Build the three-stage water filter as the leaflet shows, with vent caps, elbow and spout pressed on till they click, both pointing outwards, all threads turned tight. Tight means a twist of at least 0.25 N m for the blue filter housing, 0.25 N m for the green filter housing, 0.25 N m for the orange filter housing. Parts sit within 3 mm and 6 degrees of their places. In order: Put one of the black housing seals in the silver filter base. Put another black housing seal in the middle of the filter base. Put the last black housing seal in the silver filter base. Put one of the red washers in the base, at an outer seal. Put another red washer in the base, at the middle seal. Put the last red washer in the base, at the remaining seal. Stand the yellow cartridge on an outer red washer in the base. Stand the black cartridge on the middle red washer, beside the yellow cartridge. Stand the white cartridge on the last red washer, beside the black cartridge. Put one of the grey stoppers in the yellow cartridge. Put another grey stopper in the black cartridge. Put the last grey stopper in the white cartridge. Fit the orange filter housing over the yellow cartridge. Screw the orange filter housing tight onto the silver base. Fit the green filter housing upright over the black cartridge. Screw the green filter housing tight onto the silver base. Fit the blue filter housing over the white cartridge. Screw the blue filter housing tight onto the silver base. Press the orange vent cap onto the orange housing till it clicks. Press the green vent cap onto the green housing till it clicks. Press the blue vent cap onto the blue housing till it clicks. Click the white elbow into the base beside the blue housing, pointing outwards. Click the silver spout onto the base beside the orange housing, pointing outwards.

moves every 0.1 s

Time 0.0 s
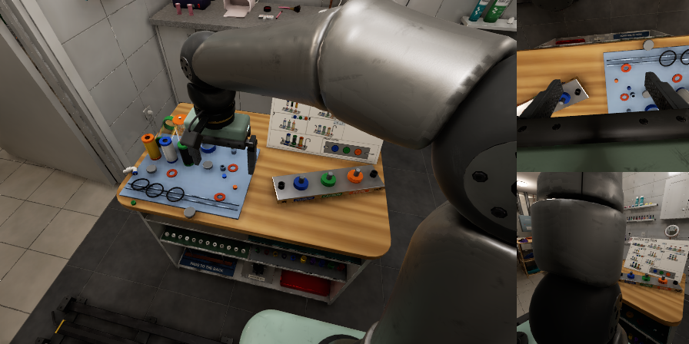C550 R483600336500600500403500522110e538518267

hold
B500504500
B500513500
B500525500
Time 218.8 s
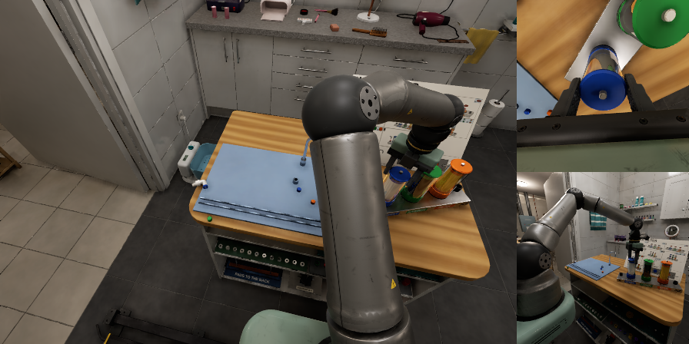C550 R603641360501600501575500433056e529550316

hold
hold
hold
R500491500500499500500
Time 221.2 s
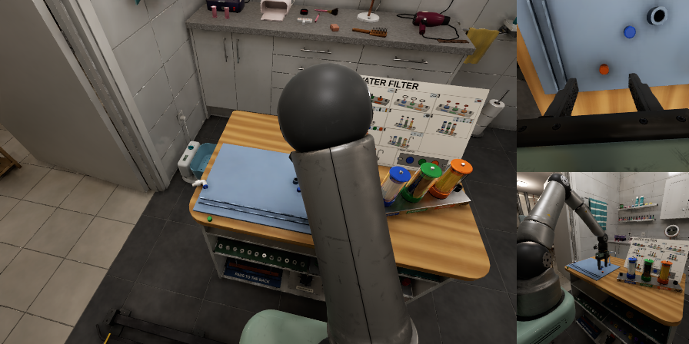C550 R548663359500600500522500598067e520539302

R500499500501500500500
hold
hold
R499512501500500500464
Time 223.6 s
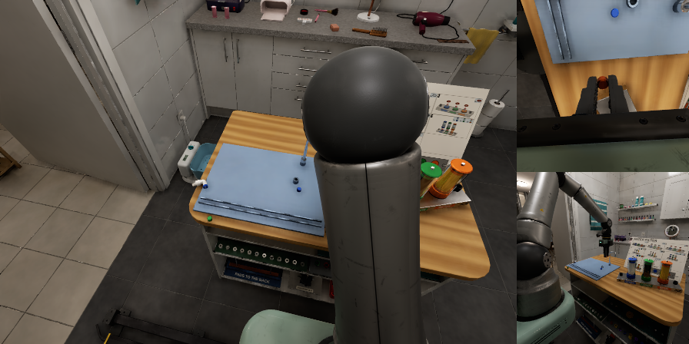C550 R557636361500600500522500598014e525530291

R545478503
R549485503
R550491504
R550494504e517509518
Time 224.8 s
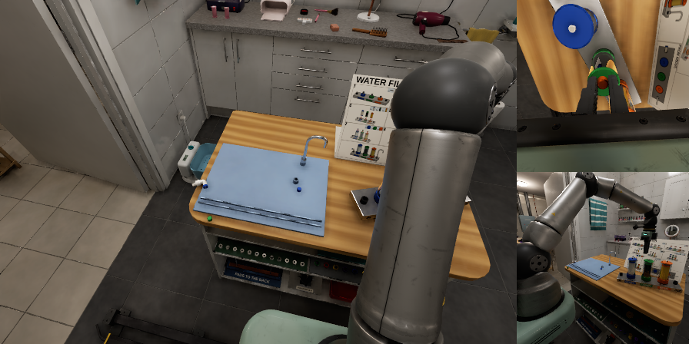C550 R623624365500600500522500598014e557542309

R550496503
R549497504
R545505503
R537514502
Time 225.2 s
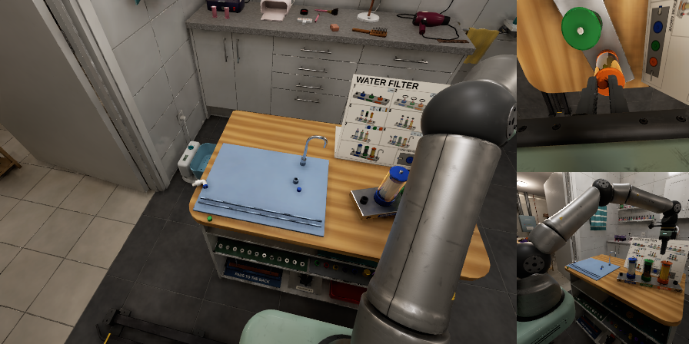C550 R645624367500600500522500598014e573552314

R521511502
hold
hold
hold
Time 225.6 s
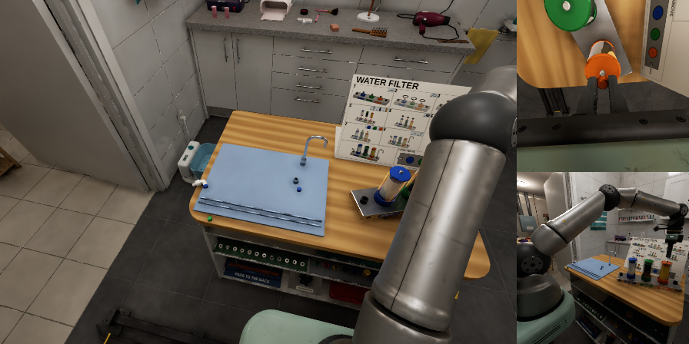C550 R650626367500600500522500598014e578556315

R500509500e498504504
R500518500e498507506
R500517500
R500511500
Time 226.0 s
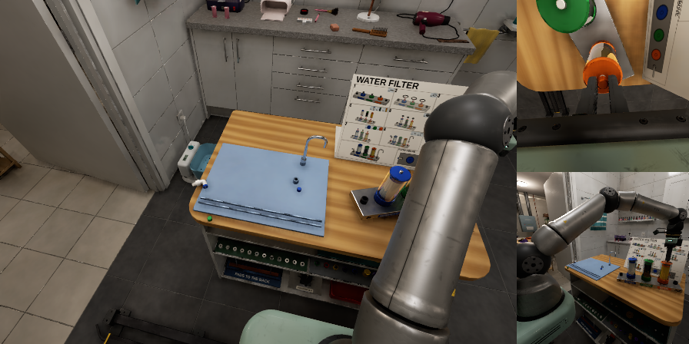C550 R650632367500600500522500598014e577558316

R500508500
R500507500
R500507500
R500509500
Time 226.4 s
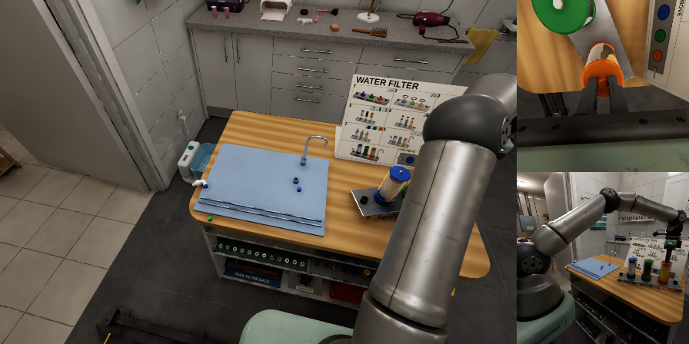C550 R651634367500600501522499598014e577558317

R500510500
hold
hold
R500504500
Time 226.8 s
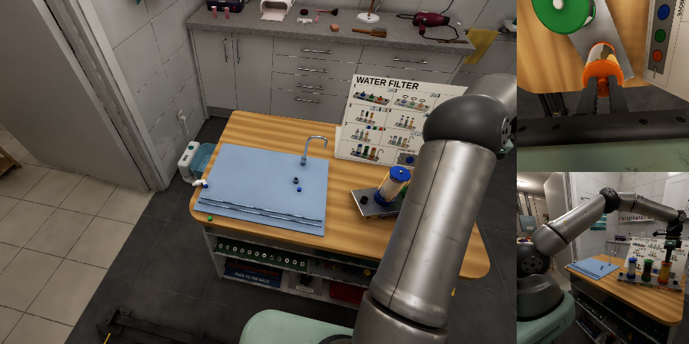C550 R651634367500600501522499598014e577558317

R500499500
R500498500
hold
hold
R500498500500500500513
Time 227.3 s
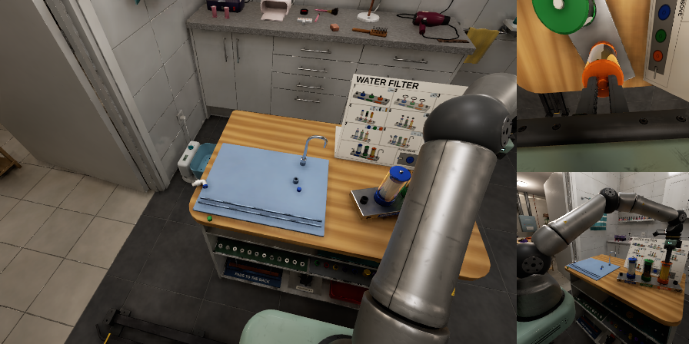C550 R650634367500600500522500598016e577558317

hold
hold
hold
R499487500500498500500
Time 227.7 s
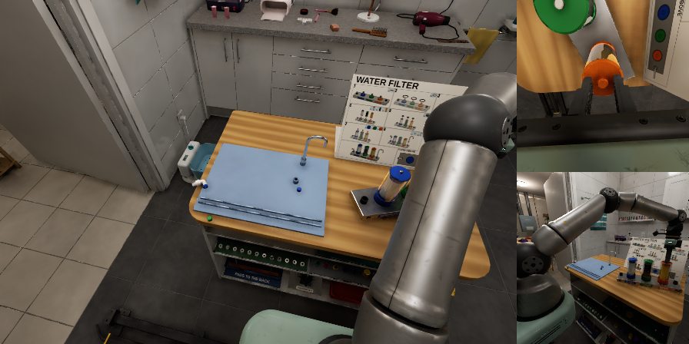C550 R650633367500600500521500598027e577558317

R497465500500495500500
R487455498500492500500
R471461496500489500500
R457477495500488500500
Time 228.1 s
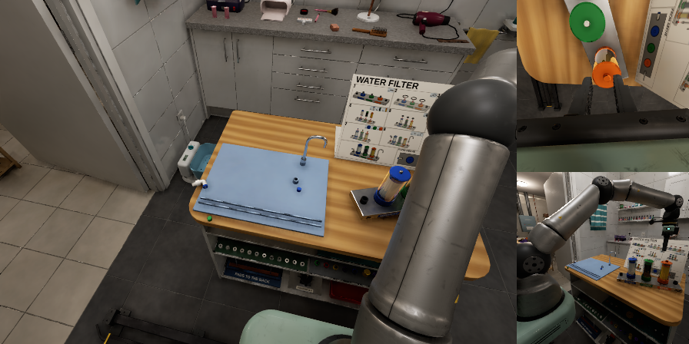C550 R641616366500600501507499600027e572549312

R450496494500489500500
R448509494499490501500
R447513494499491501500e465480486
R447513494500491500500e466482485
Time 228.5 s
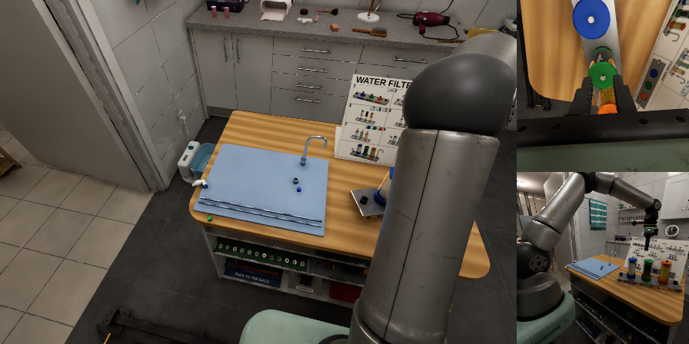C550 R618620363500600500492500600027e556538305

R446513493500491500500
R447514493499491500500
R447514494499491500500
R447514494500491500500
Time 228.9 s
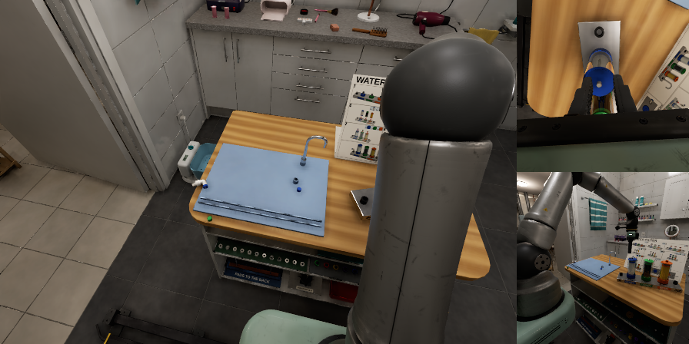C550 R594626360500600500478500598027e544531296

R447513493500491501500
R447513493500491501500
R447514494500491500500
R448514494500492500500
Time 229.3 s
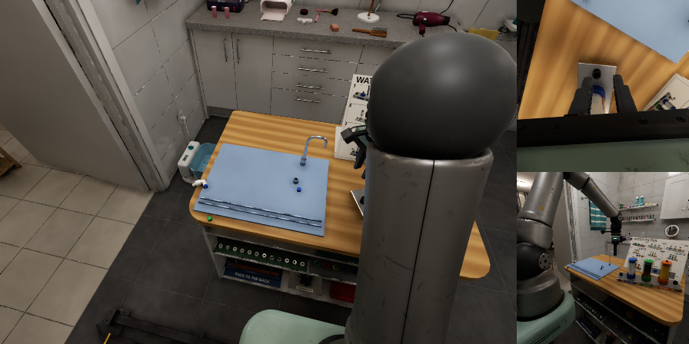C550 R570632357500600500465500594027e536527289

R447514494500492500500
R447513493499491500500
R447513493499491500500
R447514494500491501500
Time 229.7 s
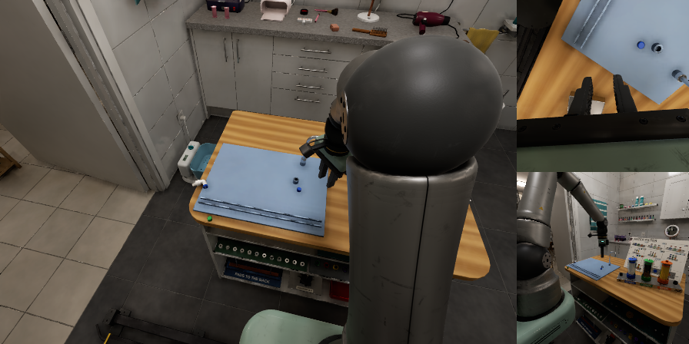C550 R546638355500600500452500588027e530525284

R447514493500491501500e481501496
R447514493500491500500
R446514494500491500500
R448514494500491500500
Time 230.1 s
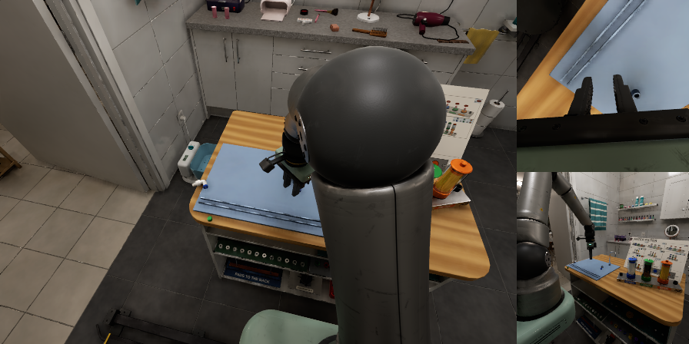C550 R522645352500600500441500580027e521527283

R448514494500491500500
R447514493500491501500
R447514493500491501500
R447513494500491500500
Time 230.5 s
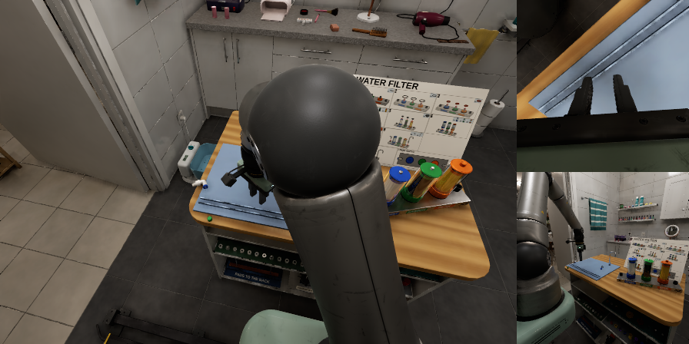C550 R499651349500600500430500571027e512530284

R447513494500492500500
R447514494500492501500
R447514493500491501500
R451518494500490500500
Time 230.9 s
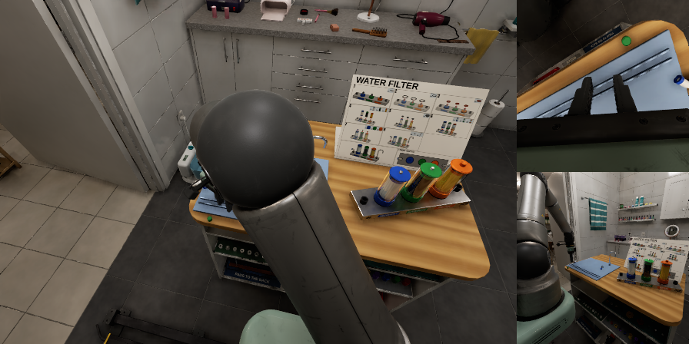C550 R475657346500600500421500561027e501536285

R458525495501490500500
R471523496500493501500
R487511498500497501500
hold
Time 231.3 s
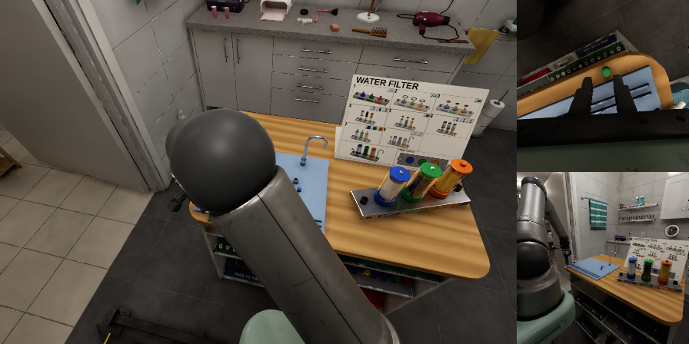C550 R465665345500600500416500554027e493542287

hold
R499510501500500500504
R497520502e489513506
R497520501
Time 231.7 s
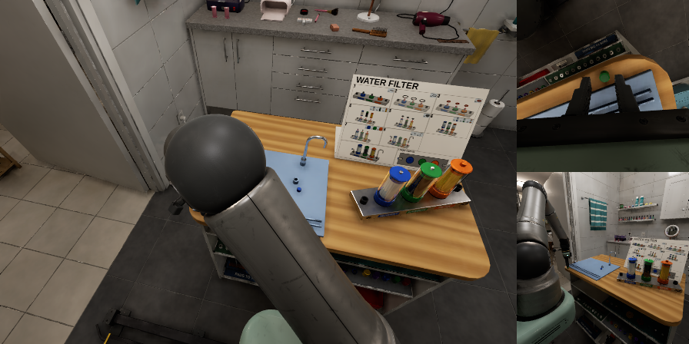C550 R464670345500600500416500554031e491545288

R499514500
R501507501
hold
hold
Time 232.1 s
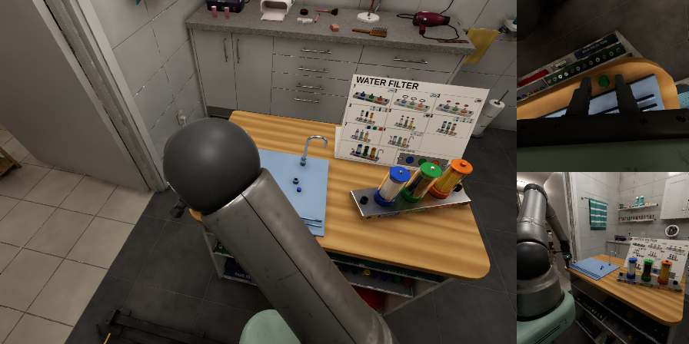C550 R464673345500600500416500554031e490547290

R500500500500500500469
R500500500
hold
hold
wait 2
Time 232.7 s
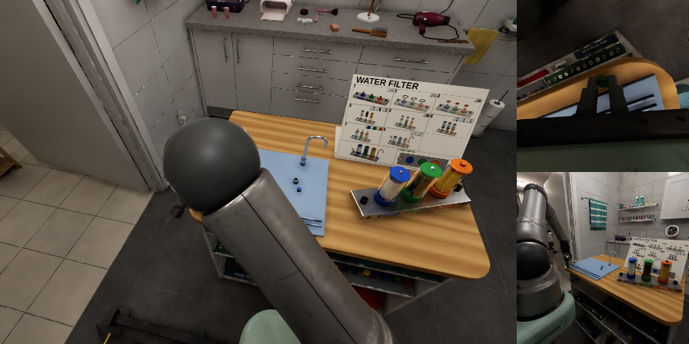C550 R464673345500600500416500554014e490547290

R509480501
R520462502
R536466503
R546480505
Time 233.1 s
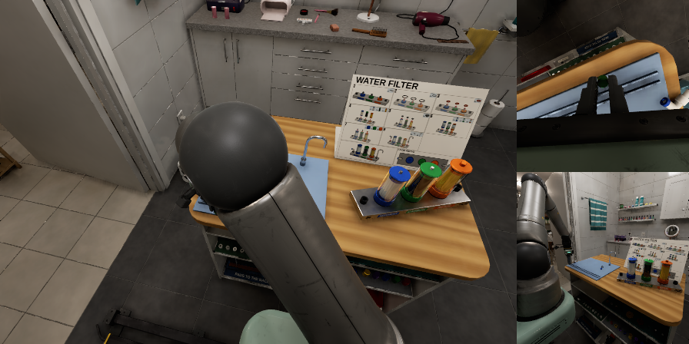C550 R473661346500600500416500554014e498539287

R551484506
R552484506
R553484506
R552484506
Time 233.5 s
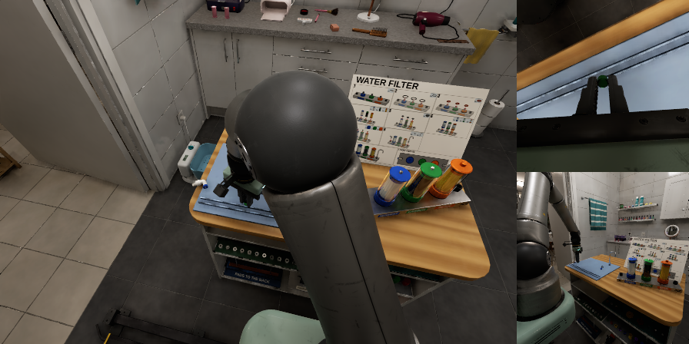C550 R496654349500600500416500554014e511532286

R552485506
R552485506
R552484506
R552484506
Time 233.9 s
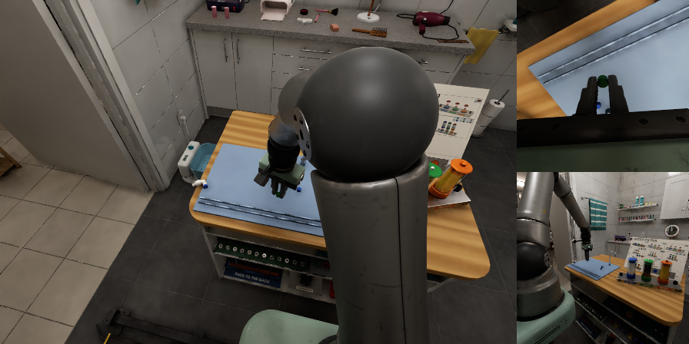C550 R520647351500600500416500554014e523527285

R552485506
R552484506
R551484506
R552484506e514499501
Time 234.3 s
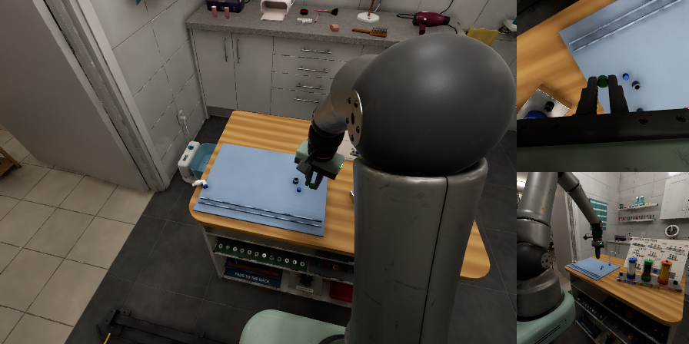C550 R543640354500600500416500554014e532525284

R552484507
R552485506
R552485506
R552484506
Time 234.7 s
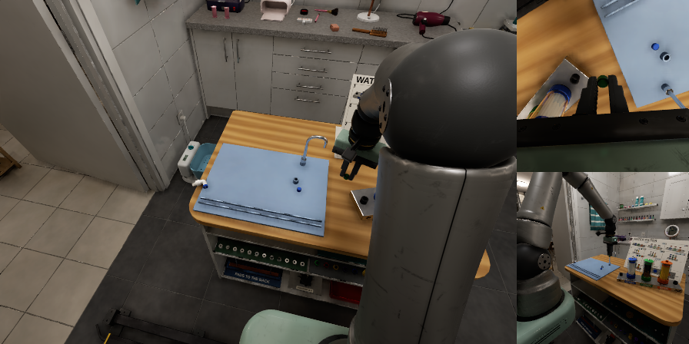C550 R566633357500600500416500554014e539525286

R552484506
R552485506
R552485507
R552485507
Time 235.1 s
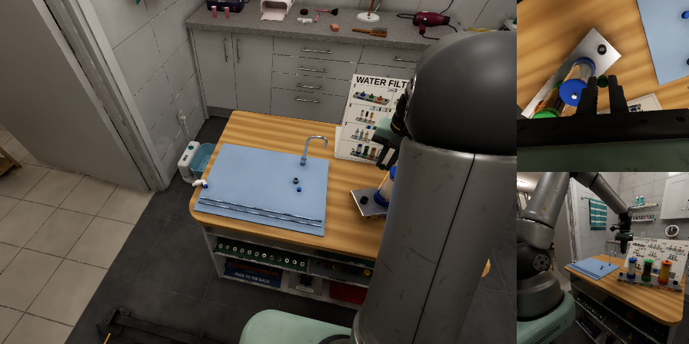C550 R590625359500600500416500554014e547527290

R552484506
R552484506
R552485506
R551490506
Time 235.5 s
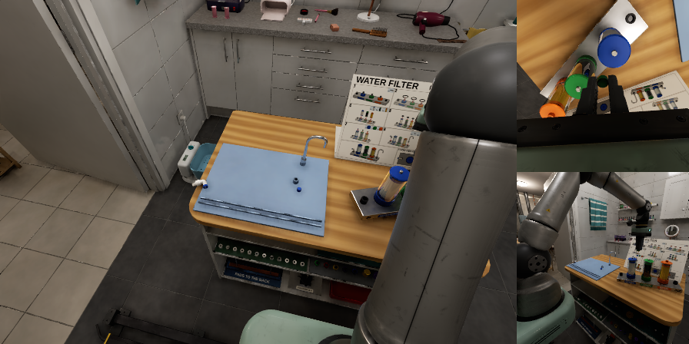C550 R613618362500600500416500554014e557532297

R541510505e521518520
R529528503e516518519
R514523502
R504508500
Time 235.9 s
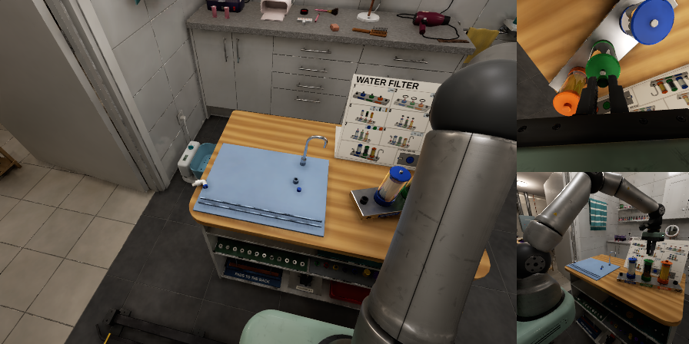C550 R626625363500600500416500554014e564539304

hold
hold
R500509500
R499518500
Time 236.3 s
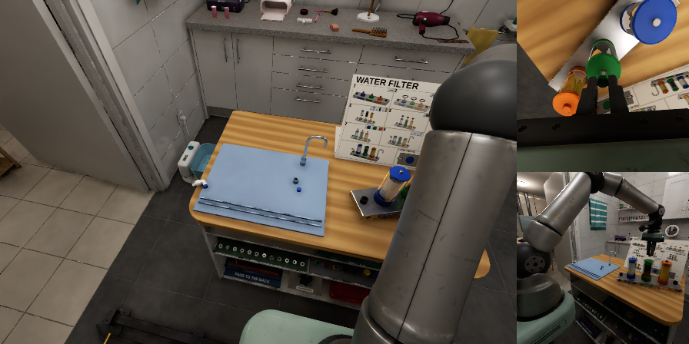C550 R627627364500600500416500554014e565539305

R500517501
R500511500
R500507500
R500507500
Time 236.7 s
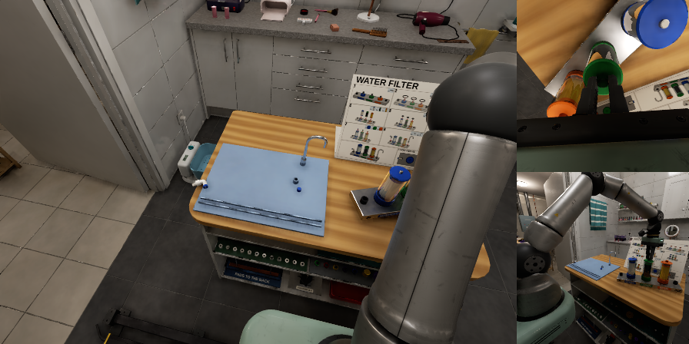C550 R626632364500600500416500554014e565541306

R500508500
R500511500
hold
hold
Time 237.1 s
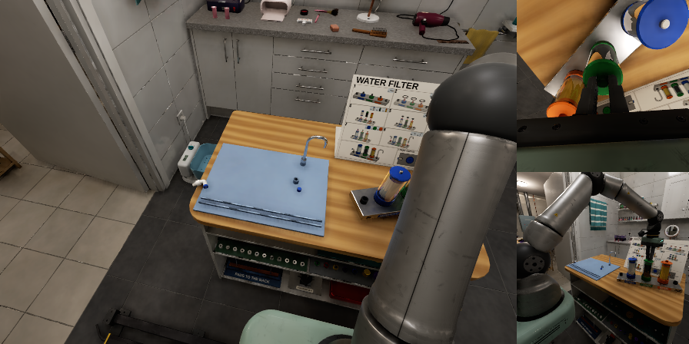C550 R627633364500600501416500554014e565541306

R500505500
R500500500
R500499500
hold
hold
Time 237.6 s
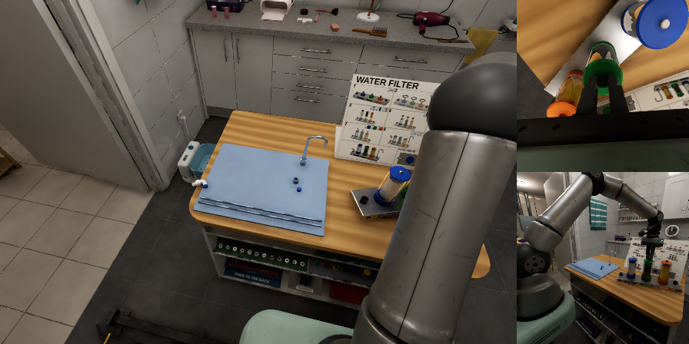C550 R626632364500600500416500554014e565541306

R500499500500500500513
hold
hold
hold
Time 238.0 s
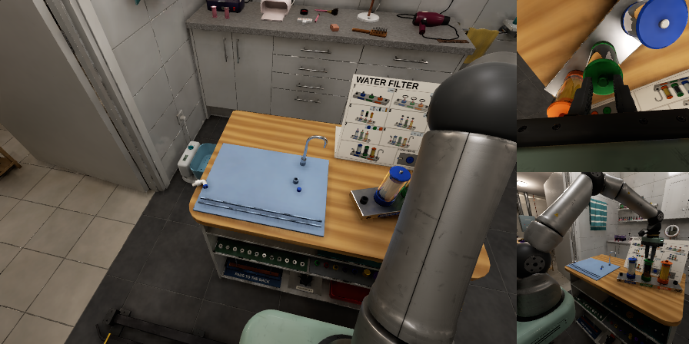C550 R626632364500600500416500554027e565541306

R498488500
R494468501
R481465502
R464483503
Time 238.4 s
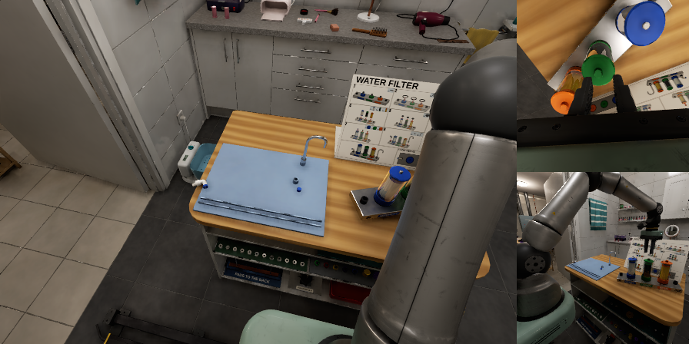C550 R622622364500600500416500554027e562537302

R453501504
R450510505
R450514505e475494496
R450515504
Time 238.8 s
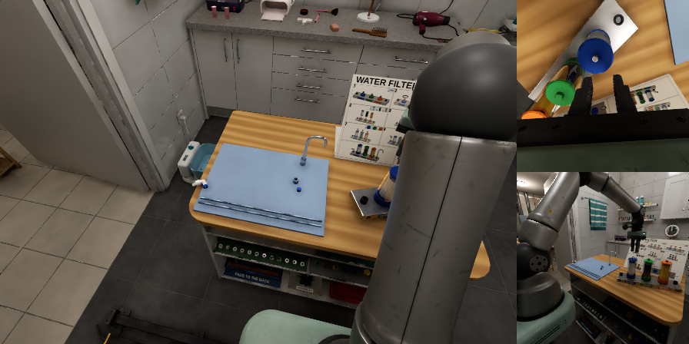C550 R601625366500600500416500554027e551532298

R450515504
R451514504
R450514505
R450515504
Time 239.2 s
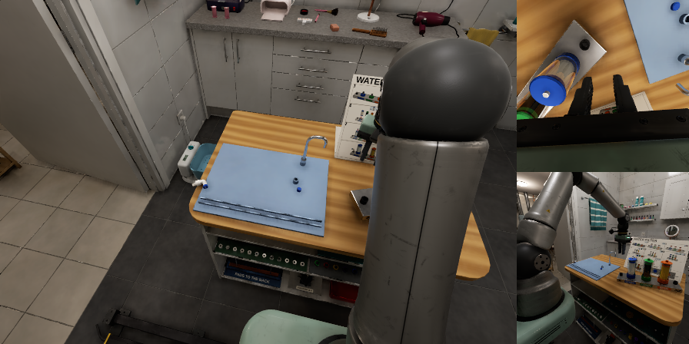C550 R578631368500600500416500554027e542531296

R450515504
R450515504
R451516505
R451518505
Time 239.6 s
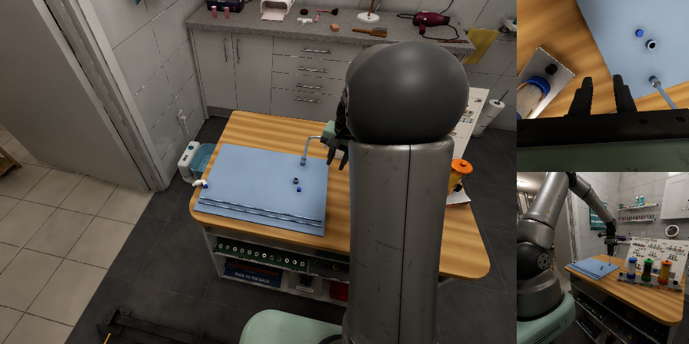C550 R556638370500600500416500554027e534532297

R455524504
R462532503e479513513
R472540502
R484547501
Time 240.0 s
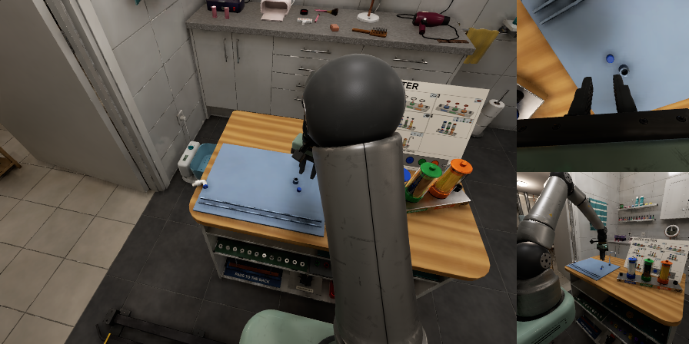C550 R539652371500600500416500554027e525537302

R494538501
R498518500
hold
hold
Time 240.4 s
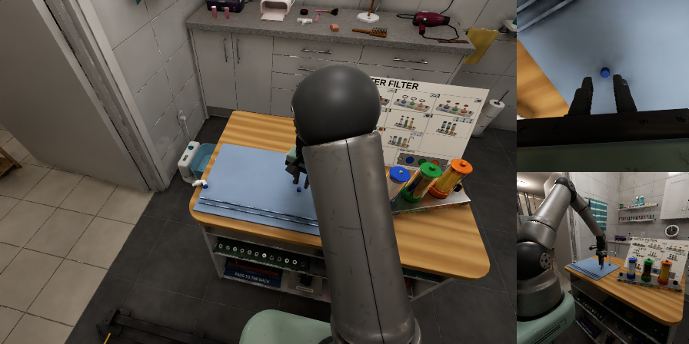C550 R537663371500600500416500554027e524542307

hold
R499512502500500500504
R499523503
R499523502
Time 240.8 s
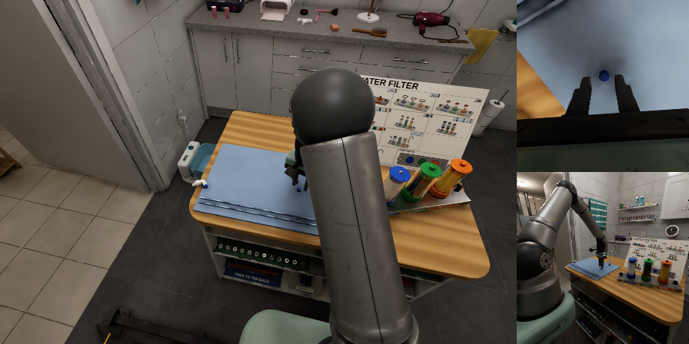C550 R537668372500600500416500554031e524545310

R499515500
R500508500
hold
hold
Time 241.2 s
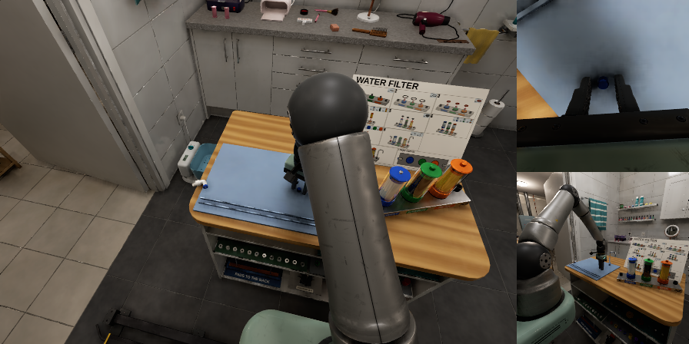C550 R537672372500600500416500554031e524547312

hold
R500500500500500500469
hold
hold
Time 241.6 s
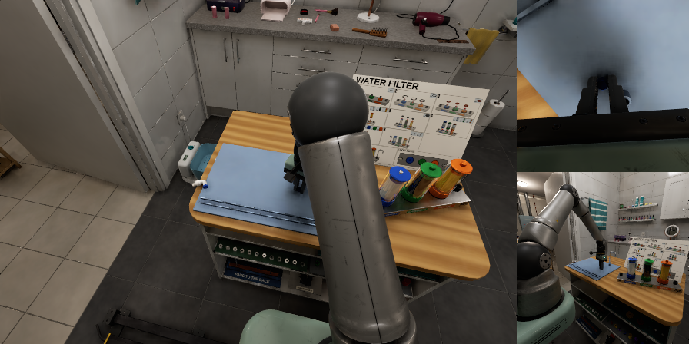C550 R537672372500600500416500554014e524547312

hold
R500496500
R503478500
R507460499
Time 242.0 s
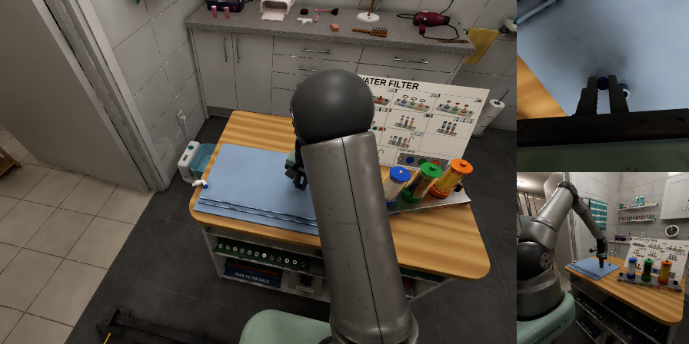C550 R538665372500600500416500554014e524545310

R518456496
R529462494
R538469493
R541474493
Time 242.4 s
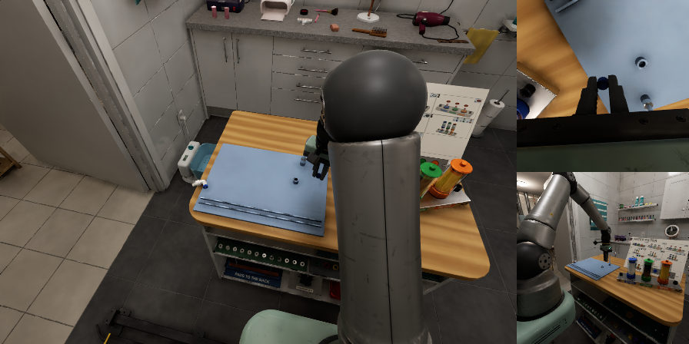C550 R551649369500600500416500554014e531536301

R544476493
R544477492e516492491
R544477492e515493491
R544477492e516494492
